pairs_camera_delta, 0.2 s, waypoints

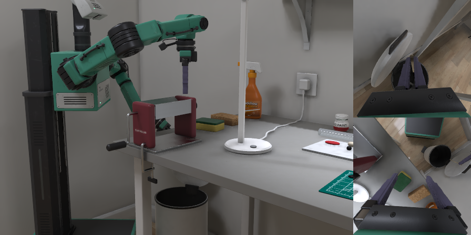R 32 -103 1465, 0 98 20, 3 -20 98, 80. L 32 121 1889, 75 67 -2, 10 -14 -98, 8. Camera 1080, -1 -98 -20

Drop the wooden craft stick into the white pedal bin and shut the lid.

R: position x=+1 y=+0 z=+0 | L: position x=+1 y=+50 z=-21 rotation rx=+4.5 ry=+6.3 rz=+1.4 grip=-8
